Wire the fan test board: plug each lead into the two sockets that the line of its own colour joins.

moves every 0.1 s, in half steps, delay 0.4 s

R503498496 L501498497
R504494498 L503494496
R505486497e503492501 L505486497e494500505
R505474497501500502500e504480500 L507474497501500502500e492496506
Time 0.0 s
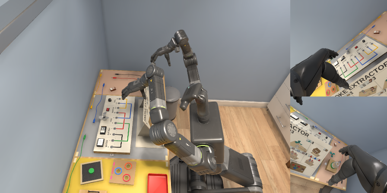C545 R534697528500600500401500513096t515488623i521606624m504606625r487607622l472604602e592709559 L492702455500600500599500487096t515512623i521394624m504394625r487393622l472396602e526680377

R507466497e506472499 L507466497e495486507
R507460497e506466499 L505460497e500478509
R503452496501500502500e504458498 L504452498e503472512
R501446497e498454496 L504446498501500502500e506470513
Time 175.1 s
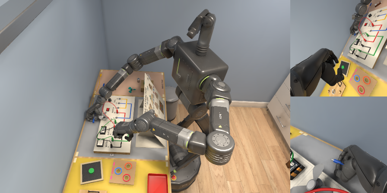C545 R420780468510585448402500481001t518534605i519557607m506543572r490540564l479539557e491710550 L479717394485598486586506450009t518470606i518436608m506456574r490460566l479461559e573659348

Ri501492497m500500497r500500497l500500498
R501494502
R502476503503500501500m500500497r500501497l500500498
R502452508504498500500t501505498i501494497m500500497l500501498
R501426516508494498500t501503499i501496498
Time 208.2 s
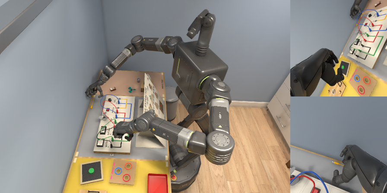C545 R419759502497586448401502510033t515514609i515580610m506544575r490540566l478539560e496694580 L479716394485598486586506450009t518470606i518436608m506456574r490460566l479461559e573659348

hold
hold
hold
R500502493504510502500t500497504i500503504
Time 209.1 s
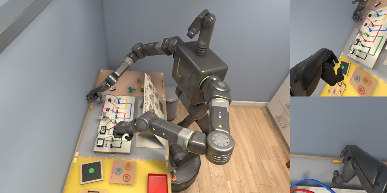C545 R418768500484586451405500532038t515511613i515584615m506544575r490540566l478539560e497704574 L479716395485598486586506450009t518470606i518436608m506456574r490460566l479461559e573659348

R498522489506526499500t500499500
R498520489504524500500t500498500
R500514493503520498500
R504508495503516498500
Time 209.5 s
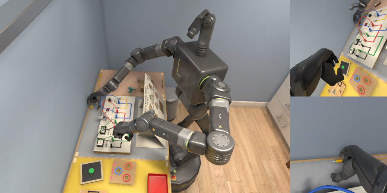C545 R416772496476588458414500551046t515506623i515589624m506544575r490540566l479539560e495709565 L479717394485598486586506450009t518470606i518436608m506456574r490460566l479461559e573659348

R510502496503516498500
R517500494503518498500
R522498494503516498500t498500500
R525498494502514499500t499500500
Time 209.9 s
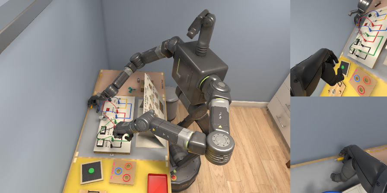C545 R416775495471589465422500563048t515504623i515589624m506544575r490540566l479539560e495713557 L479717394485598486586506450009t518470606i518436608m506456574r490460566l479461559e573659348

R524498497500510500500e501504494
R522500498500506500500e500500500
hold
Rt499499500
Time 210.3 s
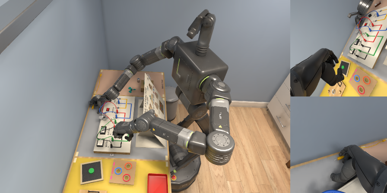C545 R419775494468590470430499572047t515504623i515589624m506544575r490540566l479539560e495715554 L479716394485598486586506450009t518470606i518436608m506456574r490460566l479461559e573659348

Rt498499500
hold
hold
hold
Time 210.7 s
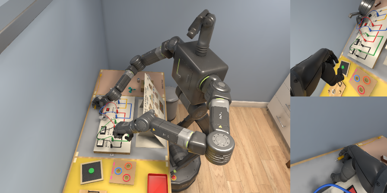C545 R422776493468590471432500574047t515505623i515589624m506544575r490540566l479539560e495715554 L479716394485598486586506450009t518470606i518436608m506456574r490460566l479461559e573659348

hold
R501488502498494501500t500503496i500495492
R499478506499484503500t500508489i501489484
R496474509498476504500t502511484i501489485
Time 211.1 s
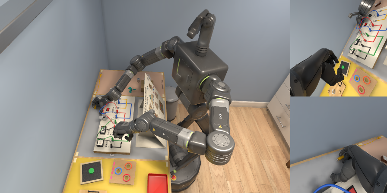C545 R422776493468590471432500574047t515504623i515589624m506544575r490540566l479539560e495715554 L479717394485598486586506450009t518470606i518436608m506456574r490460566l479461559e573659348

R496478509497472502500t501511487i501490491
R496484512497468502500t501511492i501490497
R494488513497466502500t501510497i501490499
R495492515497466502500t502511499i501495500
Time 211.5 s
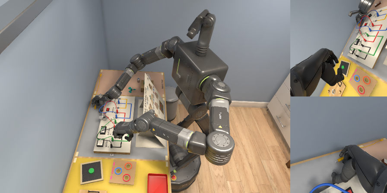C545 R422772494470589467425499566034t516512614i516578610m506544575r490540566l479539560e495713559 L479717394485598487586506450009t518470606i518436608m506456574r490460566l479461559e573659348

R495494515495468503500t501508500i501495500
R494496518494468501500t499497500i500498499m500500499l500500499
R494500518496470500500t500503498i502489496m500500497r500500498l501501498e499472529
R494502518497470502500t500498500i500499500m500499500r501500500l501500500
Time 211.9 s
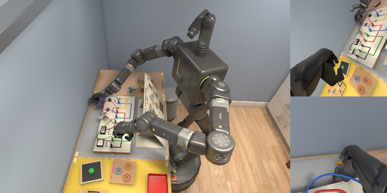C545 R421770496478588459411500546016t517525606i517567607m506544575r490540566l479539560e497709568 L479716394485598486586506450009t518470606i518436608m506456574r490460566l479461559e573659348

R496504517497468502500t501502500i500500501r500500501
R497506514496468500500t500501501i499502502m500500501r500500501l500500501
R496506512496470500500t500508497i501492497m500500498r499500498l500500498
R498508508496474500500t500501500i500501500m500501500r499500500l499500500
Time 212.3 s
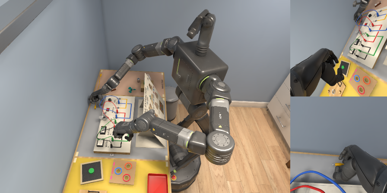C545 R419771499488587452403500525009t517528605i519560605m506544573r490540565l479539559e497703574 L479717394485598486586506450009t518470606i518436608m506456574r490460566l479461559e573659348

R498508508497480499500t500500501m500500501r500500501l500500501
R500504504498488501500r500500501l500500501
Rt500499501
R503498501500500500500
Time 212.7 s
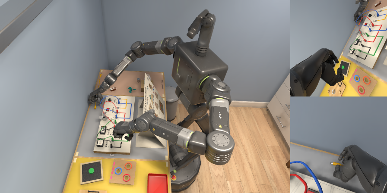C545 R419773502499585448400500503004t517532605i519559606m506543573r490540565l479539559e495698576 L479716394485598486586506450009t518470606i518436608m506456574r490460566l479461559e573659348

hold
hold
hold
hold
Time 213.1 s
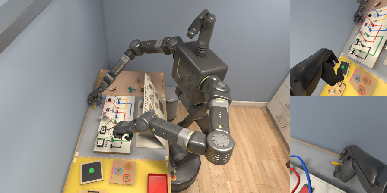C545 R419773502501585447400500497009t517530607i518564607m506543575r490540566l478539560e494696575 L479716395485598486586506450009t518470606i518436608m506456574r490460566l479461559e573659348

R503496498
hold
R502498499
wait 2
R496504493
R493512488500498500500
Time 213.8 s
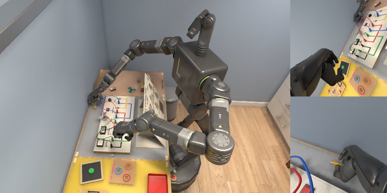C545 R419773502501585447400500498009t517530607i518564607m506543575r490540566l478539560e494696575 L479716394485598486586506450009t518470606i518436608m506456574r490460566l479461559e573659348

R494514490
R498514497
R503516501
R503514501
R503510501500500500500
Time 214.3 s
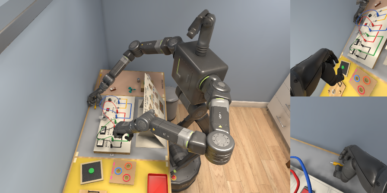C545 R417776500502585447400500497009t517530607i518564607m506543575r490540566l478539560e492697572 L479716394485598486586506450009t518470606i518436608m506456574r490460566l479461559e573659348

R503508501
R502504499
R500500500
hold
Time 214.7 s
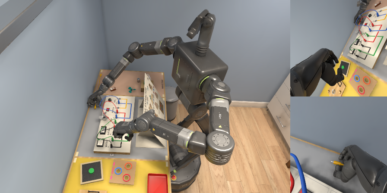C545 R417779500502585447400500497009t517530607i518564607m506543575r490540566l478539560e492699571 L479716395485598486586506450009t518470606i518436608m506456574r490460566l479461559e573659348

hold
hold
Rt500503500i500498501
Rt500505500i500496501
Ri500495500
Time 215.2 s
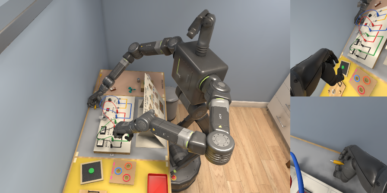C545 R417780500502585447400500497009t518530607i518564607m506543575r490540566l478539560e492699570 L479716394485598486586506450009t518470606i518436608m506456574r490460566l479461559e573659348

Ri501495500
R503500501i501495500
Ri500497500
Rt500500499i500497498m500500499
Rt500505497i501494496m500500497r500500497l501500497
R503502501t501508496i502492496
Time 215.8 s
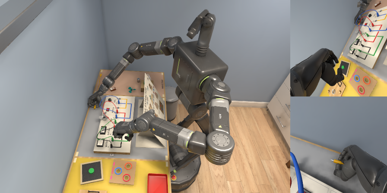C545 R417780500502585447400500497003t518534607i518559608m506543575r490540566l478539560e492699570 L479716394485598486586506450009t518470606i518436608m506456574r490460566l479461559e573659348

Rt500506497i501493497m500500497r500500497
Rt500505498i501495498m500500497r500500497l501501497
Rt500506497i501494497m500500497
Rt500507497i501493497m500500497r500500497
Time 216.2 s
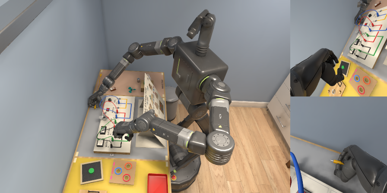C545 R417780500502585447400500497001t518534606i519557607m507543573r490540565l479539558e492699570 L479716394485598486586506450009t518470606i518436608m506456574r490460566l479461559e573659348

R501496502m500500497r500501497l500500498
R505482509502500496500m500500497l500500498
R512466516504500495500t501506497i501494497m500500497r500501497l500500498
R520456528508502490500t501505498m500500497l500501498
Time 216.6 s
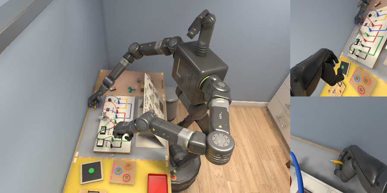C545 R417780500502585447400500497001t518535606i519557607m507544569r490540561l479540555e492699570 L479716394485598486586506450009t518470606i518436608m506456574r490460566l479461559e573659348

R530454540512502485500t501504498i501495497r500501498
R540454550516502481500t501505498i501494497m500501498
R548456559519502477500t500506497r500501499l500501499
R555454562520504476500t500507497i501493497r500501499
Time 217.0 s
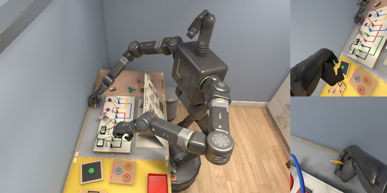C545 R419776502504586449400503497001t517535606i519557608m507544565r490541558l479540553e492694575 L479717394485598486586506450009t518470606i518436608m506456574r490460566l479461559e573659348

R560454567524506474500i502493496
R565456568525506473500t501507497r499501499
R571456566526506474500e528460537
R574456560526508477500e528460534
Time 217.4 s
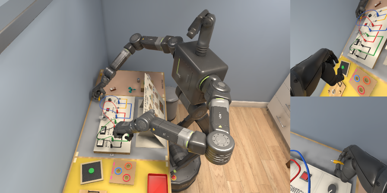C545 R428767515516590460402518501001t518535606i519557608m507544563r490542556l478541551e496683585 L479716394485598486586506450009t518470606i518436608m506456574r490460566l479461559e573659348

R575458557526512477500
R577460553527514479500
R579460548529516482500
R578460543528518485500
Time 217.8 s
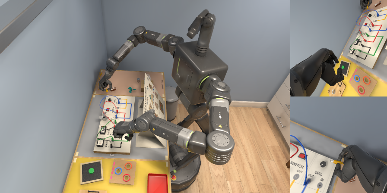C545 R442758529531592475407534511001t517535606i520557608m507545563r490543556l478542551e502674593 L479716395485598486586506450009t518470606i518436608m506456574r490460566l479461559e573659348

R577462537527518486500
R573464530525518487500
R570466525523518488500
R565470518521516489500
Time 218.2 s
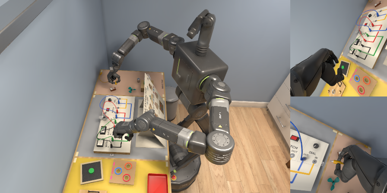C545 R459749541541590489414542529001t517535606i520557608m507545563r490543556l478542551e509670599 L479716395485598486586506450009t518470606i518436608m506456574r490460566l479461559e573659348

R559472513519514488500
R553474505517510490500
R545476501514508492500
R536482494509504495500
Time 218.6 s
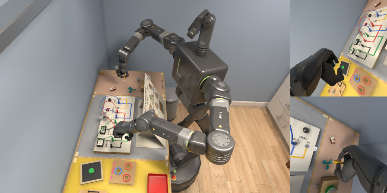C545 R475742548548588499423543547001t517535606i520557608m507545563r490543556l478542551e513669602 L479716395485598486586506450009t518470606i518436608m506456574r490460566l479461559e573659348

R528488492505498497500t501506498i500494497
R515494491502492496500t500503499i499496499
R503502486499490498500m500500501r500500501l501500501
R490510483498486501500i500496498
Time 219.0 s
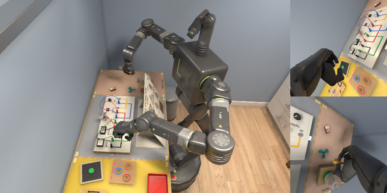C545 R486737549553584504429542557001t517535606i520557608m507545563r490543556l478542551e513668602 L479716395485598486586506450009t518470606i518436608m506456574r490460566l479461559e573659348

R478516483497482502500m500500502r500500502
R465524482496480505500
R455530481497478507500e474504481
R449534478498476508500t501504498l500499501e468504475
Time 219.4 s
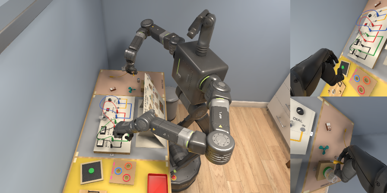C545 R488737547554584508427542554002t517534606i518557609m507545563r490543556l478542551e510669600 L479716395485598486586506450009t518470606i518436608m506456574r490460566l479461559e573659348

R445534475500474512500t501505498i501495497m500500499
R445534472504472514500t501506497i501494496r500500499l500500499
R452532471506472517500t501507497i502493496m500500498
R458530470507474519500r500501498
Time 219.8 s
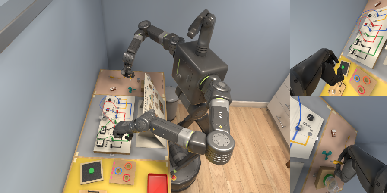C545 R480743543549586515418540541002t517534606i518557608m507545565r490542558l479542552e505670596 L479716395485598486586506450009t518470606i518436608m506456574r490460566l479461559e573659348

R465526465509476523500t501508496i502492496
R474522465513476525500
R482518464513478525500i500492496
R490514464511480526500t500506498i499494497m500501500
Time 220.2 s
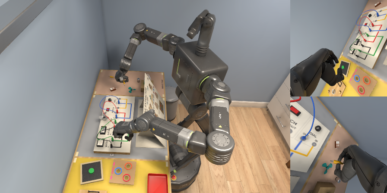C545 R468751538536589526408530524001t517534606i519556608m507545564r490542557l478542551e498674589 L479716395485598486586506450009t518470606i518436608m506456574r490460566l479461559e573659348

R498514466510484524500t500504499i499496498
R503514470511486521500i501496498m500500501r500499501l500500501
R506516475509490518500
R506522482506492513500m500499502e486516469
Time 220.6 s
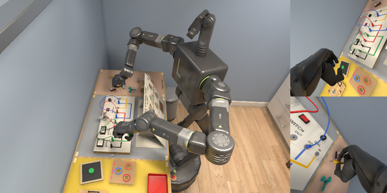C545 R461755531515591539401512509001t517534606i519556608m507545563r490543556l478542551e491679581 L479716394485598486586506450009t518470606i518436608m506456574r490460566l479461559e573659348

R504526488504496510500
R501516494
R503506501
hold
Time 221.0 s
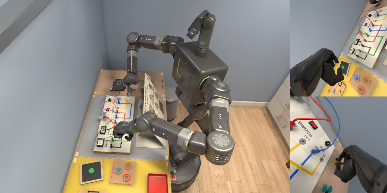C545 R461759525497589546400497500002t517534607i519556608m507545564r490542557l478542552e488683574 L479716394485598486586506450009t518470606i518436608m506456574r490460566l479461559e573659348

hold
hold
hold
R499514506
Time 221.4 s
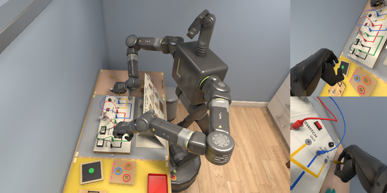C545 R461762524494588547400494499002t517534607i519556608m507544565r490542557l478542552e487685572 L479717394485598486586506450009t518470606i518436608m506456574r490460566l479461559e573659348

R496528509
R500526507
R502514503
hold
hold
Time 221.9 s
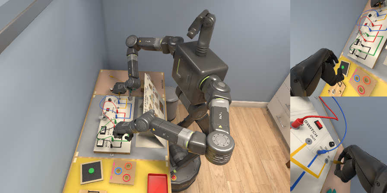C545 R460766525494588547400494499002t517534607i519556608m507544565r490542557l478542552e487686572 L479717394485598486586506450009t518470606i518436608m506456574r490460566l479461559e573659348

hold
hold
hold
R501500497
